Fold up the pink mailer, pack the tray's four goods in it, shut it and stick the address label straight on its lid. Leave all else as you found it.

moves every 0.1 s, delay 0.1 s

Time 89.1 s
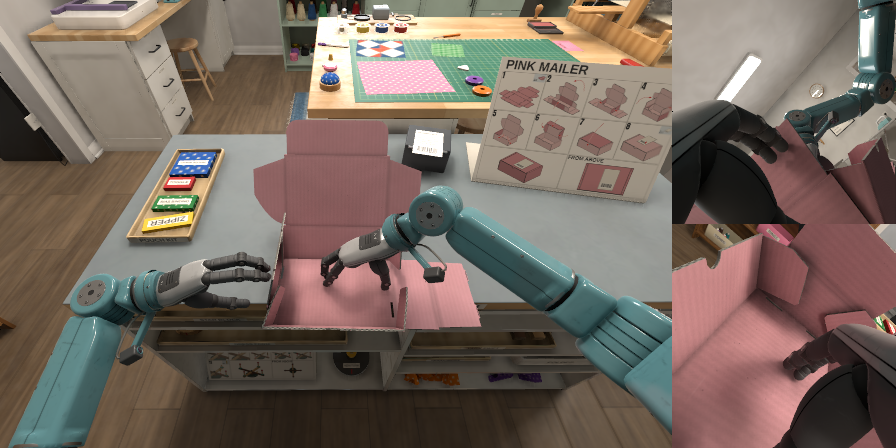C548 R511629327496600496401497511096t515491623i521604625m504604625e588588280 L465611313586549516452587491078t515499624i522406625m504407625e416611237 E500548

L462518496503490488500
L459524495502488492500
L460529495501487497500i500499500
L465534496500485500500
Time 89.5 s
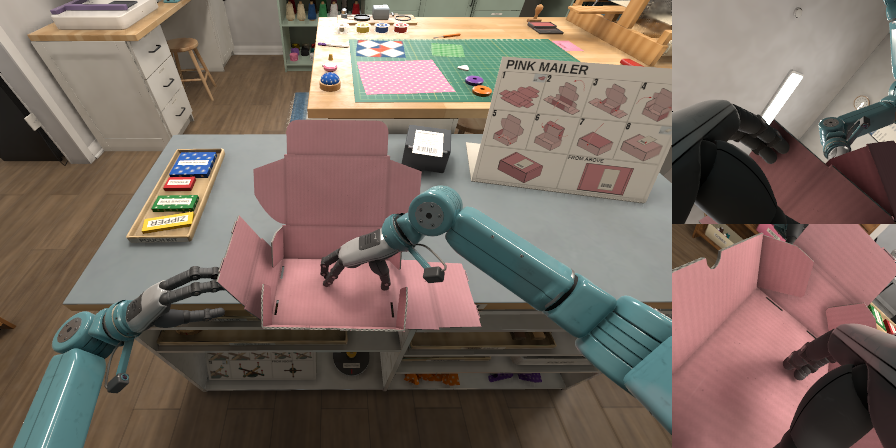C548 R511629327497600496401497511096t515491623i521604625m504604625e588588280 L449617312590531531470595490077t515499624i522408625m504407625e418611233 E500548

R503509499 L470537496500484500500
R503495499 L481528497499489500500
R502477499 L493512500499495501500
R500474500t500500501m500498501 L499502501
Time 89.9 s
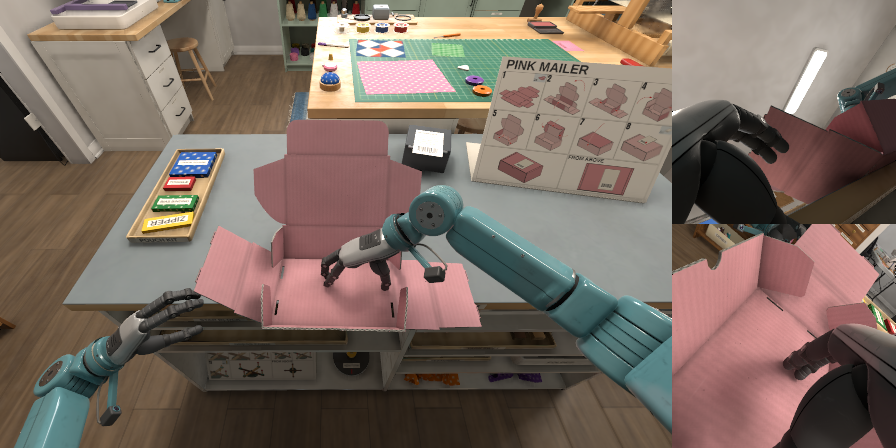C548 R512629327498600495401498511096t515493623i521604625m503604626e588587280 L437631310582531548474595484078t515499624i522407625m504407625e418611230 E500548

R500486500t500497500m501502499
Rt500496500m501503499
L500500500
hold
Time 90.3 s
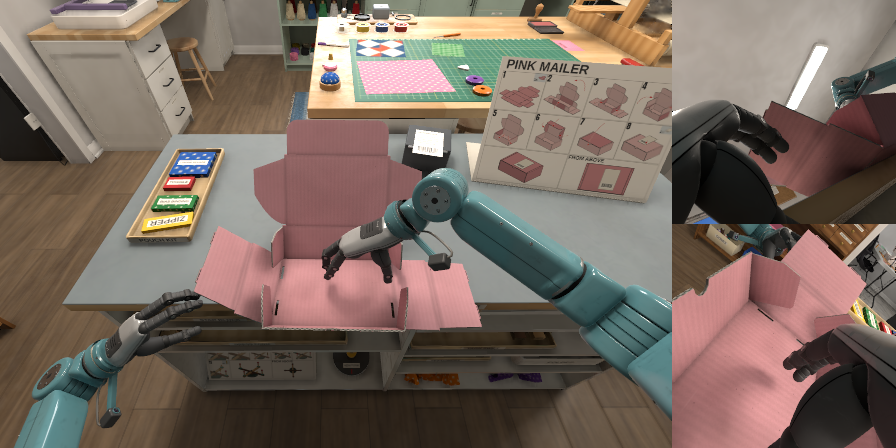C548 R512622327499600495401499512096t515491624i521604625m504603626e589585282 L436631310581532549473595483078t515499624i522407625m504407625e418611229 E500548

hold
L500500500
R500500499
hold
hold
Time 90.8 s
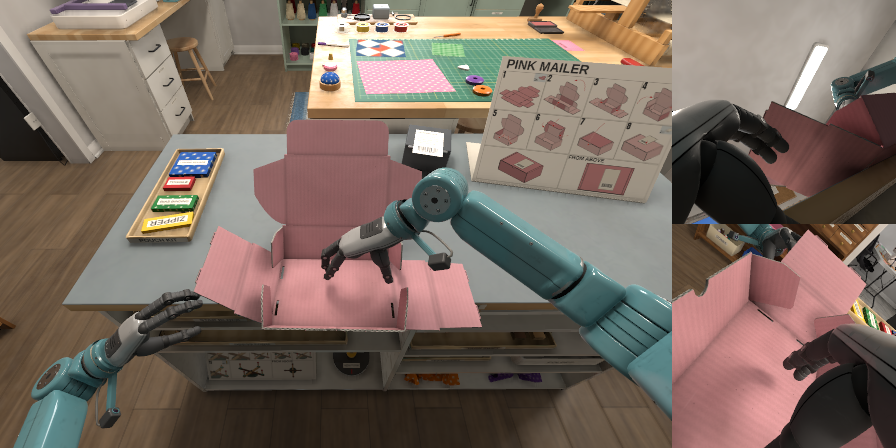C548 R512622326499600495401499512096t515490624i521604625m504604625e589585282 L436631310581532549473595483078t515499624i522407625m504407625e418611229 E500548

R500501500 L500500500
hold
R500492500t500506501i500496501m500496500 L500499495
R500471500500501501500t500512501i500490501m500490500 L500497483
R502459501498503503500t500513500i500488500m500488500 L500496472
R506465502494507506500t500510500i500490500m500488500 L501495468500501500500e500497469
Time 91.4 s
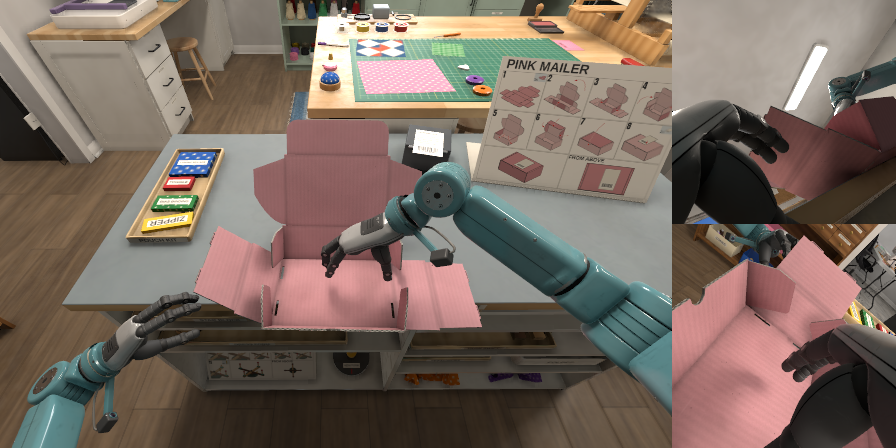C548 R512616326498600495401499512089t515496625i521599626m504599625e589583283 L436630307581532549473595483078t515499624i522407625m504407625e418611226 E500548

R509478503491511509500t500510500i500490500m500488500 L503495468
R510487503490513511500t500503500i500499500m500499500 L505494469500502502500
R510491502490513511500t500512500i500493500m500498500 L509494472500502505500
R510493502490512511500t500502500i500498500m500496500e513503488 L514494479500503507500
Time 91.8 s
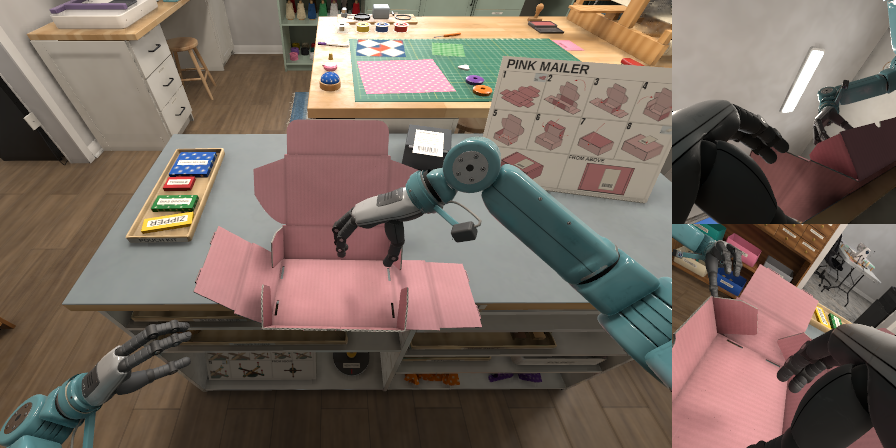C548 R515605327485598485404489527064t515508625i521587626m504586625e593582282 L437628293581533548471594483078t515499624i522407625m504407625e419610212 E500548

R510495503490512510500t500503500i500497500m500495500 L518495486499504509500
R511496502490512510500m500499500 L520495492499504510500
R510497502490512511500t500513498i500492499m500497499 L520496496499504511500
R510497502491512511500t500500499i500497500m500498500 L520496499500503511500
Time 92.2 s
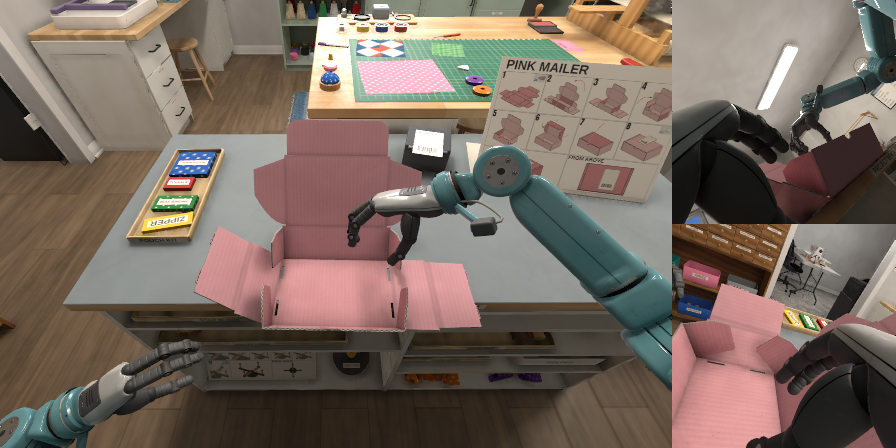C548 R518602328466591476413480546057t515512625i521584626m504583626e599584276 L444626287578544544458590484078t515499624i522407625m504407625e420607203 E500548

R509498502491512510500t500497500i500499500 L520496500500503510500
R509498502490513510500 L520496501499503510500
R509498502490513510500 L520497502499503511500
R509499502491512511500 L520497502499504511500
